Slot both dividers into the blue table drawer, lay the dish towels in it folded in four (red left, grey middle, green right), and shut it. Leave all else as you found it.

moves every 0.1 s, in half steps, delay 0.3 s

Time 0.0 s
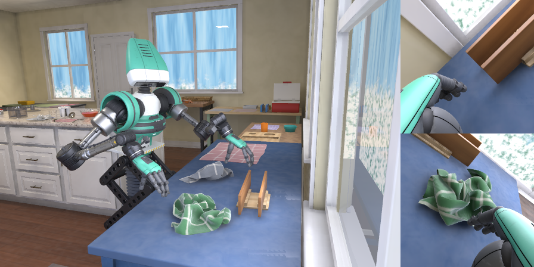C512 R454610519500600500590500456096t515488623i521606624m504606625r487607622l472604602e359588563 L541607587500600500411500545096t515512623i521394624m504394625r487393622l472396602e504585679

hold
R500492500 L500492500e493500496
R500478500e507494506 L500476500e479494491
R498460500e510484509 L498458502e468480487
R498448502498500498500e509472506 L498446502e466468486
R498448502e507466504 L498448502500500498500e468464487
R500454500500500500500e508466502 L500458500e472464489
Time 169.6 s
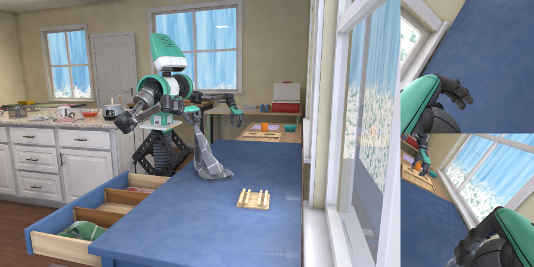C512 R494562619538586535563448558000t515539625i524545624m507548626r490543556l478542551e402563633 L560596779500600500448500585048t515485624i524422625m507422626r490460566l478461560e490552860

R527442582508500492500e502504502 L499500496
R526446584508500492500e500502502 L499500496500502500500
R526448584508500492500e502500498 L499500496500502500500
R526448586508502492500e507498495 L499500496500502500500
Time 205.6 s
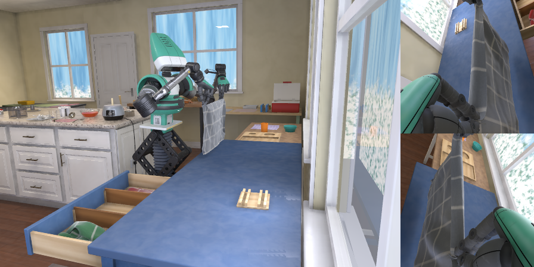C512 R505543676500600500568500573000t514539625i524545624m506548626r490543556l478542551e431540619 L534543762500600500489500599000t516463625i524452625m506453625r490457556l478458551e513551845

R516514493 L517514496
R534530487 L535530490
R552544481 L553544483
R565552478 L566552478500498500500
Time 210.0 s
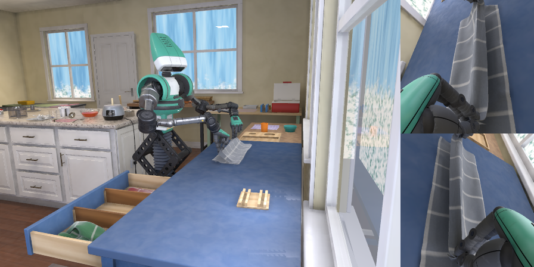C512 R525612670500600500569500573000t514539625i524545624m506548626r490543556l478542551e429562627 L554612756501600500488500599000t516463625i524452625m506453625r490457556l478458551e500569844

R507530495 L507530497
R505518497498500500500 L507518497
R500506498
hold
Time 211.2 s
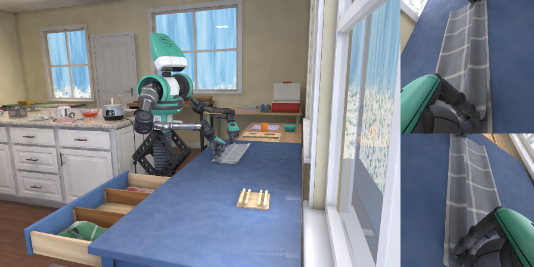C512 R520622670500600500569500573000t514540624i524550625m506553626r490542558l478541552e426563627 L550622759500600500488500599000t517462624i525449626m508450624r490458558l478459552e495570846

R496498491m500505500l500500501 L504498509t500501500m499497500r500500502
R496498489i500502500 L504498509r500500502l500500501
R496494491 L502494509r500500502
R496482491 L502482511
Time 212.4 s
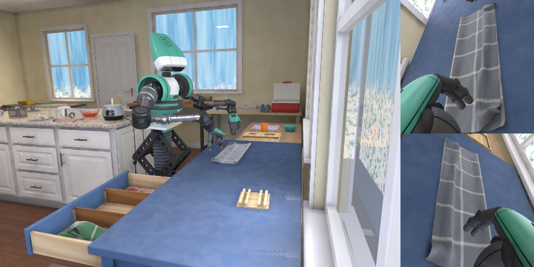C512 R520607667500600500567500575072t515503624i524590625m506591625r490540566l478539559e426557625 L553606766501600500485500599049t515485625i523421625m506421625r490459566l478461560e496561853

R562502588502476498500 L512480521500476500500
R560502587502476498500 L512480521500476500500
R560502587500478498500 L514480522500478500500
R559510583500478498500 L512482519500478500500
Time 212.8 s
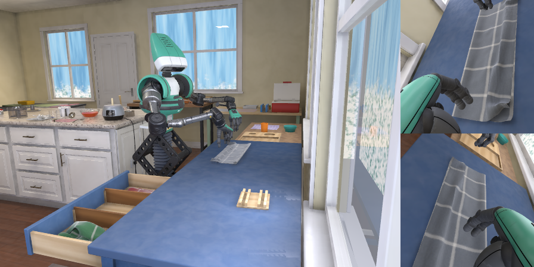C512 R533606685500600501552500585072t515503624i524590625m506591625r490540566l478539559e445567633 L556601771500600500468500595049t515485625i523421625m506421625r490459566l478461560e494555857

R551518573502480498500 L511484517500480500500
R529532544502488498500 L506490510500488500500
R511540515
R500530500
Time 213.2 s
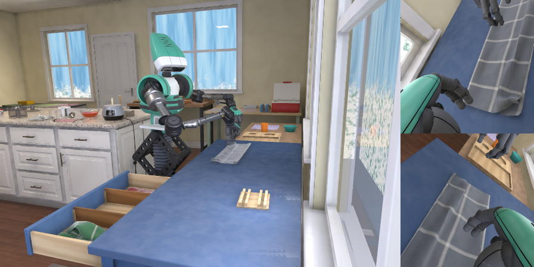C512 R546607703500600501537499593072t515503624i524590625m506591625r490540566l478539559e464571645 L558597775500600500452500588049t515485625i523421625m506421625r490459566l478461560e493549860

hold
hold
hold
R500502500
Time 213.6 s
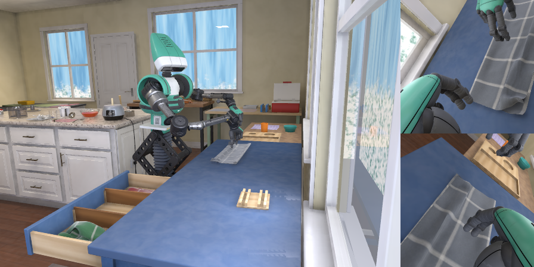C512 R550614709500600502531498595072t515503624i524590625m506591625r490540566l478539559e469573651 L559596776500600500448500585049t515485625i523421625m506421625r490459566l478461560e492547861

R500512500
R498526502
R498532502
R500534502
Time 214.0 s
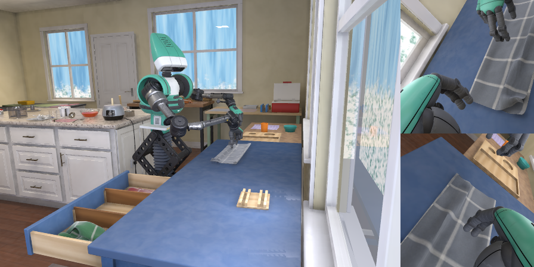C512 R550614709500600502532498595072t515503624i524590625m506591625r490540566l478539559e469573651 L559596776500600500448500585049t515485625i523421625m506421625r490459566l478461560e492547861

R500532502498500500500
R500530502
R500520502
R500510500
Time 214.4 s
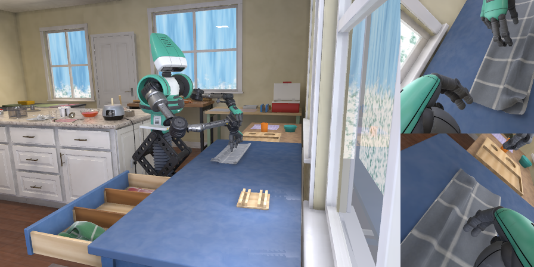C512 R550622710500600502532498595072t515503624i524590625m506591625r490540566l478539559e468576653 L559596776500600500448500585049t515485625i523421625m506421625r490459566l478461560e492547861

R498506500
Rt500501501
hold
hold
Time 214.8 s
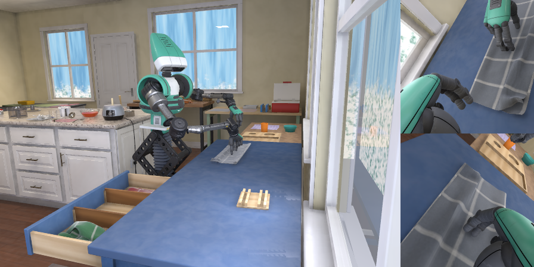C512 R550625710500600501532499595073t515503624i524590625m506591625r490540566l478539559e468576654 L559596776500600500448500585049t515485625i523421625m506421625r490459566l478461560e492547861

hold
hold
hold
Rt500504500i500494500m500495500
hold
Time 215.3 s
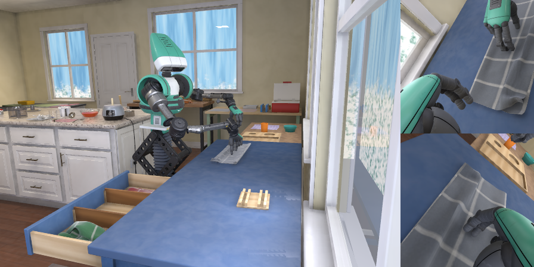C512 R550625710501600501532499595073t515503625i524590625m506591625r490540566l478539559e468576654 L559596776500600500448500585049t515485625i523421625m506421625r490459566l478461560e492547861

Ri500494500m500495500
Rt500504500i500495500m500495500
Rt500505500i500495500m500495500
Ri500495500m500495500
Rt500505500i500495500m500495500
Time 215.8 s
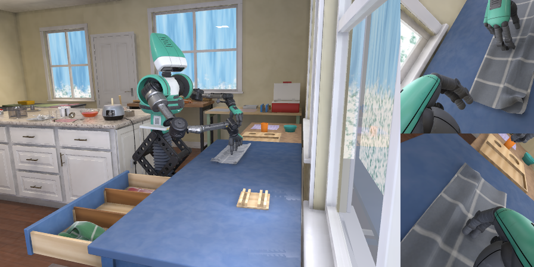C512 R550625710501600501532499595067t515503624i524584625m506586625r490540566l478539559e468576654 L559596776500600500448500585049t515485625i523421625m506421625r490459566l478461560e492547861

Rt500506500i500495500m500495500
Ri500495500m500495500
Rt500506500i500495500m500495500
Rt500506500i500495500m500495500
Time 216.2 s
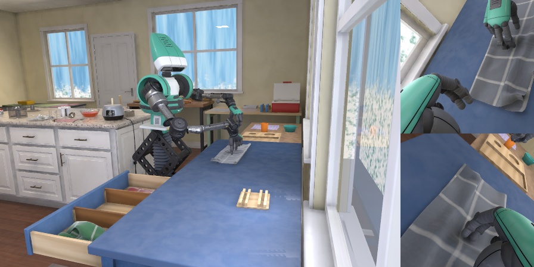C512 R550625710501600501532499595060t515505624i524578625m506581625r490540566l478539559e468576654 L559596776500600500448500585049t515485625i523421625m506421625r490459566l478461560e492547861

Rt500507500i500495500m500495500
Ri500495500m500495500
Rt501507500i500495500m500495500
Rt501507500i500495500m500495500
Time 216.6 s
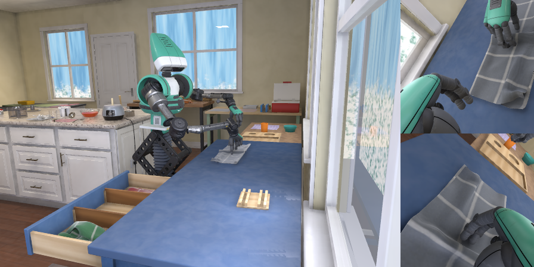C512 R550625710501600501532499595052t514507624i524572625m506575625r490540566l478539559e468576654 L559596776500600500448500585049t515485625i523421625m506421625r490459566l478461560e492547861

Rt501507500i500495500m500495500
Rt500507500i500495500m500495500
Rt500507500i500495500m500495500
Rt500507500i500495500m500495500
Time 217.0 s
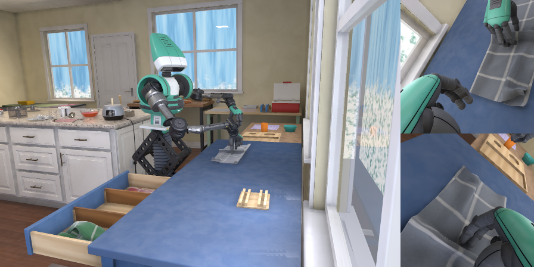C512 R550625710501600501532499595041t515511624i524566625m506569625r490540566l478539559e468576654 L559596776500600500448500585049t515485625i523421625m506421625r490459566l478461560e492547861

Rt500507500i500495500m500495500
Rt501507500i500495500m500495500
Rt501507500i500494500m500495500
Rt500507500i500494500m500495500
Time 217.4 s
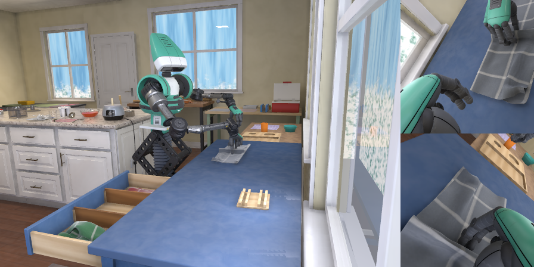C512 R550625710501600501532499595032t514515624i524561626m506564625r490540566l478539559e468576654 L559596776500600500448500585049t515485625i523421625m506421625r490459566l478461560e492547861

Rt500507500i500494500m500495500
Rt500507500i500494500m500495500
Rt500507500i500494499m500495500
Rt500508500i500495499m500495500
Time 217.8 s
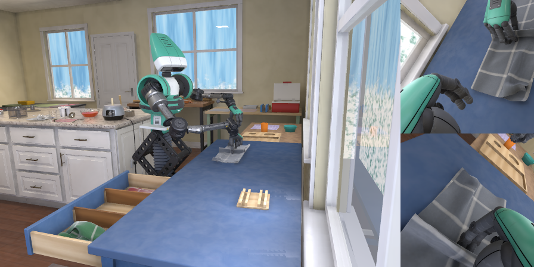C512 R550625710501600501532499595020t515521624i524554626m506557625r490540566l478539559e468576654 L559596776500600500448500585049t515485625i523421625m506421625r490459566l478461560e492547861

Rt500508500m500495500
Rm500494500
Rt501508499i499498499m500498499
Rt502517496i498494498m499494497r500501498l501500499
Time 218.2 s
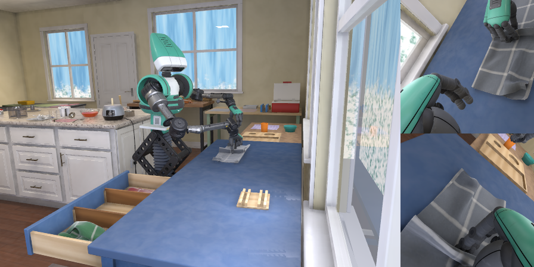C512 R550625710501600501532499595009t514525625i524547625m506551626r490540566l478539559e468576654 L559596776500600500448500585049t515485625i523421625m506421625r490459566l478461560e492547861

Rt503525492i497492496m499491494r500500497l501500497
Rt503526491i497492496m499490494
Rm499491495r500500497
Rt502523492r500500497l501501498
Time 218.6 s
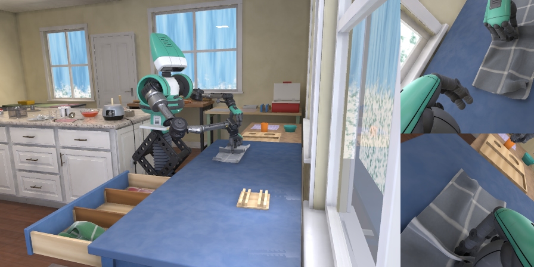C512 R550625710501600501532499595002t515530624i524545624m506548625r490540564l479539558e468576654 L559596776500600500448500585049t515485625i523421625m506421625r490459566l478461560e492547861

Rl501501498
Rr500500497l500501498
Ri495493497l500500498
R500490500r500501497l500500498
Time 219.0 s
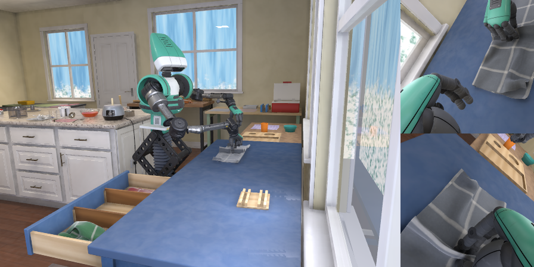C512 R550625710501600501532499595001t515531624i525545624m506548625r490540561l479540555e468576654 L559596776500600500448500585049t515485625i523421625m506421625r490459566l478461560e492547861

R500472500i496492496l500501498
R500456498i497491496r500501498
R500444498r500501498l500501499
R498432498502500498500r500501499l500501499
R498420500504500499500r500501499
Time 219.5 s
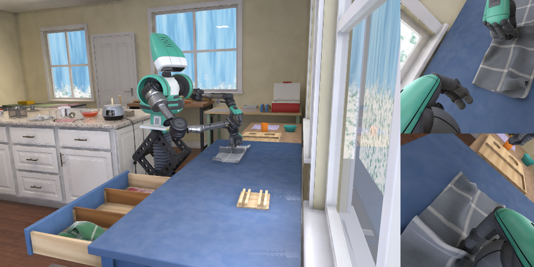C512 R550622710500600501532499595000t515531624i523546624m506547624r490541558l479540553e468576653 L559596776500600500448500585049t515485625i523421625m506421625r490459566l478461560e492547861

R500408500504500499500t503523492r500502499
R500398498506500499500
R500394498509500498500
R500394498507500497500
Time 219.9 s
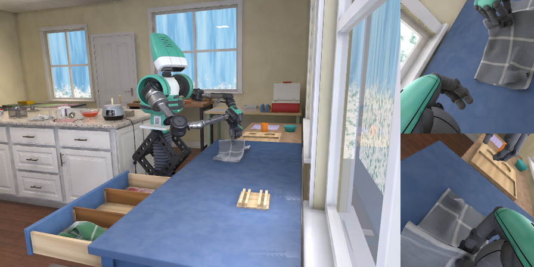C512 R550606710501600503532497595000t514531624i522546624m506547624r490542556l478542551e470571650 L559596776500600500448500585049t515485625i523421625m506421625r490459566l478461560e492547861

R498396489507500497500
R493400476509500498500
R484420451509508498500
R476452425507516497500
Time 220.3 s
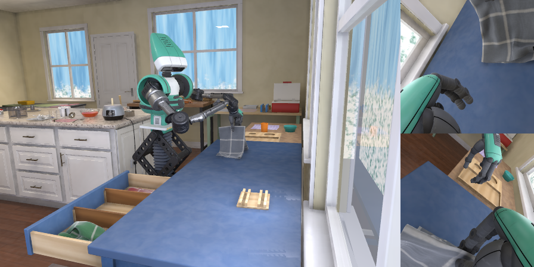C512 R550586710503600507532492594000t514531624i522546624m506547624r490543556l478542551e472567648 L559596776500600500448500585049t515485625i523421625m506421625r490459566l478461560e492547861

R470480405507522495500e430496445
R468496396505524495500
R466502396505522497500
R468506398505520497500
